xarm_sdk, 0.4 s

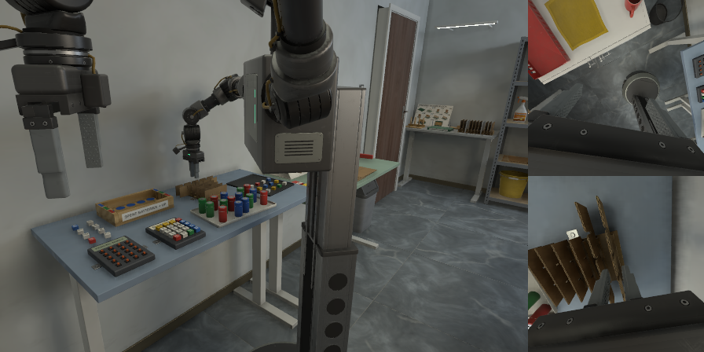R 324 -639 87, 0 0 -100, 63 -78 0, 22. L 415 480 434, 0 0 -100, 0 -100 0, 110. Base. Camera 258 890 545, -17 -94 -30, -98 18 1
right.set_servo_cartesian([323.7, -639.2, 86.8, 179.9, 0.2, 38.8])
right.set_gripper_position(167)
left.set_servo_cartesian([414.6, 480.2, 434.0, 180.0, 0.0, 0.0])
left.set_gripper_position(850)
base.move(0.0, 0.0, 0.0)

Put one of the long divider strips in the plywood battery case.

right.set_servo_cartesian([322.7, -638.8, 50.2, 179.9, 0.1, 38.8])
left.set_servo_cartesian([414.8, 480.3, 434.0, 180.0, 0.0, 0.0])
base.move(0.1, 0.0, 0.0)
